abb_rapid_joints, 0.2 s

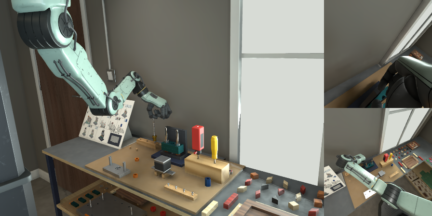R joints -33 40 63 -38 -96 89, 711 258 204, 11 6 -99, 49 -87 1, 12, tips 22 34 128, 23 78 131, 8 52 89, -13 49 79. Torso joints 764. Base. Camera -233 -786 641, 66 71 -26, 72 -69 -6
MoveAbsJ [-33.0,39.6,63.2,-38.0,-96.5,89.2], vmax, fine, tool0;
g_MoveTo 12.0;
Set_thumb [22.5,34.0,128.1];
Set_index [23.3,77.9,130.6];
Set_middle [7.9,52.3,88.8];
Set_ring [-13.3,48.5,79.1];
Set_torso [764.1];
Set_base [0.0,0.0,0.0];

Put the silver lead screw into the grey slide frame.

MoveAbsJ [-34.3,43.4,56.1,-36.7,-92.3,84.0], vmax, fine, tool0;
g_MoveTo 11.8;
Set_thumb [22.5,34.4,129.0];
Set_index [23.2,78.4,131.2];
Set_middle [7.9,52.3,89.8];
Set_ring [-13.3,48.3,79.9];
